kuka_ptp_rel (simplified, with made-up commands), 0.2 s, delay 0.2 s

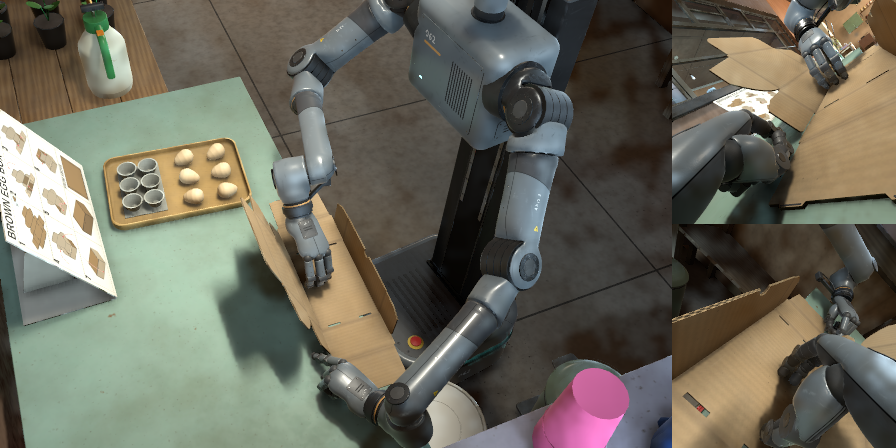R joints 41 26 -59 99 60 -58 -24, 484 88 800, 6 0 -100, 2 100 1, 57, tips 17 10 124, 27 84 125, 6 84 125, -16 84 121. L joints 27 39 0 48 107 -84 -96, 580 341 770, 19 -50 -84, -31 79 -53, 0, tips 36 -77 95, 29 -106 123, 6 -40 65, -13 -38 60. Torso joints 645. Base. Camera 961 915 2080, -35 -54 -76, -87 49 4

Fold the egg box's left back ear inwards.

R: PTP_REL {A1 -0.04, A2 0.11, A3 0.07, A4 0.03, A5 0.14, A6 0.04, A7 -0.13}
R: GRIP(61.6)
R: SET_thumb({thumb_x -0.4, thumb_y -1.0, thumb_z -1.1})
L: PTP_REL {A1 -9.95, A2 1.17, A3 1.83, A4 14.64, A5 0.84, A6 4.24, A7 4.96}
